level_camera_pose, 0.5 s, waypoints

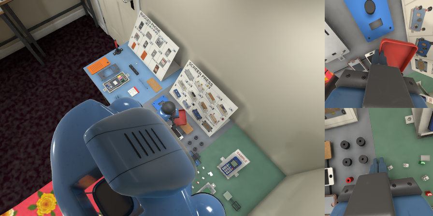R 221 1389 276, 47 80 37, 62 0 -79, 6. L 64 1319 507, 13 99 11, 99 -13 7, 2. Base. Camera 1407, 0 92 40, 100 0 0
R555847319547580537562500421006 L516830377513599511599487507002 B500500500

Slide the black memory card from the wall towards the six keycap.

R556846319546581536562500421008 L516830377513599511599487507004 B501500500
